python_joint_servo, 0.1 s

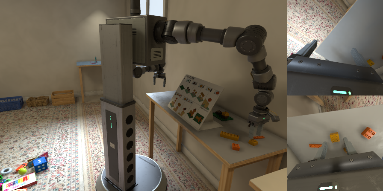R joints 65 88 -125 79 -31 9 18, 210 -718 59, 0 1 -100, -92 38 0, 52. L joints 30 -4 -6 73 -1 -103 8, 589 194 89, 0 0 -100, 0 -100 0, 110. Torso joints 820. Base. Camera -809 -823 551, 71 62 -32, 66 -75 1
right.servo_j([1.133, 1.537, -2.176, 1.376, -0.534, 0.159, 0.322])
right.gripper.move(0.052)
left.servo_j([0.517, -0.063, -0.105, 1.282, -0.013, -1.804, 0.135])
left.gripper.move(0.110)
torso.move(0.820)
base.move(0.000, 0.000, 0.000)

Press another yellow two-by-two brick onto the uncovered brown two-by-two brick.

right.servo_j([1.112, 1.526, -2.189, 1.364, -0.501, 0.158, 0.325])
